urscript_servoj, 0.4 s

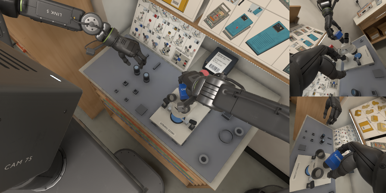R joints 120 31 -131 125 62 -27 51, 431 -25 289, 4 -2 -100, 52 86 0, 66, tips 13 0 105, 20 78 106, 6 79 106, -8 34 56, -18 33 49. L joints 124 75 -147 127 -54 21 126, 402 189 271, 10 -24 -97, -37 89 -26, 40, tips 13 -12 104, 20 -66 105, 5 -65 105, -8 -34 55, -18 -33 50. Torso joints 846. Base. Camera 144 -141 883, 28 32 -91, 68 -73 -5
servoj([2.0875, 0.5378, -2.2888, 2.1759, 1.0900, -0.4677, 0.8881]) # right
rq_move(47) # right
set_thumb([0.013, 0.000, 0.105]) # right
set_index([0.020, 0.078, 0.106]) # right
set_middle([0.006, 0.079, 0.106]) # right
set_ring([-0.008, 0.034, 0.056]) # right
set_little([-0.018, 0.033, 0.049]) # right
servoj([2.1671, 1.3088, -2.5642, 2.2089, -0.9412, 0.3692, 2.2049]) # left
rq_move(127) # left
set_thumb([0.013, -0.012, 0.104]) # left
set_index([0.020, -0.066, 0.105]) # left
set_middle([0.005, -0.065, 0.105]) # left
set_ring([-0.008, -0.034, 0.055]) # left
set_little([-0.018, -0.033, 0.050]) # left
set_torso([0.846])
set_base([0.000, 0.000, 0.0000])

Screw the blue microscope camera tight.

servoj([1.9466, 0.6093, -2.1425, 1.9965, 1.9606, -0.5077, -0.4417]) # right
set_middle([0.006, 0.080, 0.106]) # right
set_ring([-0.008, 0.034, 0.055]) # right
set_little([-0.018, 0.033, 0.050]) # right
servoj([2.1706, 1.3034, -2.5658, 2.2096, -0.9430, 0.3674, 2.2117]) # left
rq_move(125) # left
set_thumb([0.013, -0.013, 0.104]) # left
set_index([0.021, -0.066, 0.105]) # left
set_middle([0.005, -0.066, 0.105]) # left
set_base([0.000, 0.000, -0.0002])
